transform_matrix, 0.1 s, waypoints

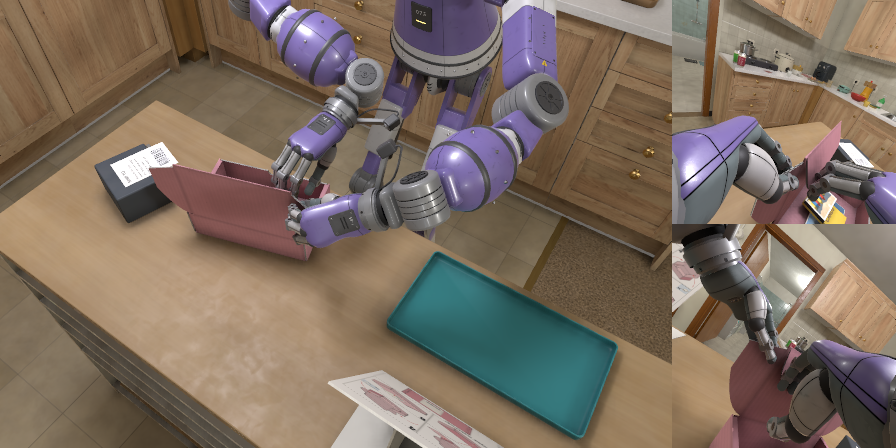R 584 70 152, 51 -5 -86, 85 -8 51, 37, tips 15 21 124, 21 70 125, 4 76 126, -13 73 121. L 637 111 178, -25 -75 -61, -95 32 0, 0, tips 20 -40 124, 23 -53 126, 9 -51 125, -12 -52 119. Base. Camera 1065 487 864, -50 -36 -79, -58 82 0
right matrix: 0.095 0.854 0.511 0.584 0.995 -0.080 -0.052 0.070 -0.003 0.514 -0.858 0.152; gripper: 0.037; thumb: 0.015 0.021 0.124; index: 0.021 0.070 0.125; middle: 0.004 0.076 0.126; ring: -0.013 0.073 0.121
left matrix: -0.191 -0.948 -0.254 0.637 -0.582 0.318 -0.748 0.111 0.790 0.005 -0.613 0.178; gripper: 0.000; thumb: 0.020 -0.040 0.124; index: 0.023 -0.053 0.126; middle: 0.009 -0.051 0.125; ring: -0.012 -0.052 0.119
base: 0.000 0.000 0.000

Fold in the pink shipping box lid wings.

right matrix: 0.100 0.853 0.512 0.587 0.995 -0.085 -0.052 0.069 -0.001 0.514 -0.858 0.154; gripper: 0.041; index: 0.021 0.077 0.126; middle: 0.004 0.078 0.126
left matrix: -0.193 -0.945 -0.264 0.634 -0.580 0.327 -0.746 0.110 0.792 0.009 -0.611 0.178; thumb: 0.020 -0.072 0.105; index: 0.019 -0.035 0.117; middle: 0.005 -0.039 0.119
